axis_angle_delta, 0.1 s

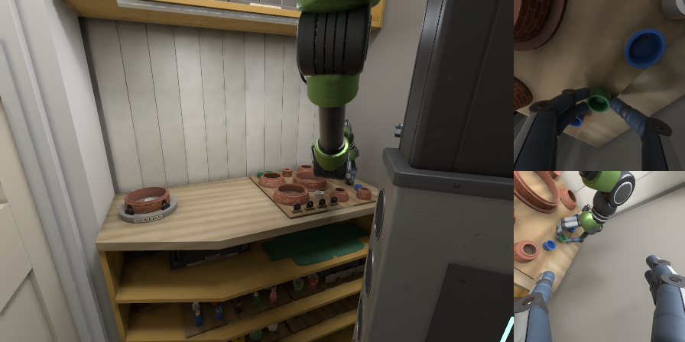R 532 11 1048, 86 38 -35, 42 -12 90, 126, tips 0 -75 146, 12 74 147, -12 74 147. L 669 149 855, -21 -16 -96, 92 -37 -14, 28, tips 0 23 145, 12 -21 146, -12 -22 146. Base. Camera -436 171 1239, 88 35 -32, 37 -93 0

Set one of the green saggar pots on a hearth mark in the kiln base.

right index: 0.0 0.0 0.0; middle: 0.0 0.0 0.0
left gripper: 2.4; thumb: 0.0 -0.3 -0.1; index: 0.0 0.2 -0.1; middle: 0.0 0.3 -0.1
base: 0.0 0.0 0.0
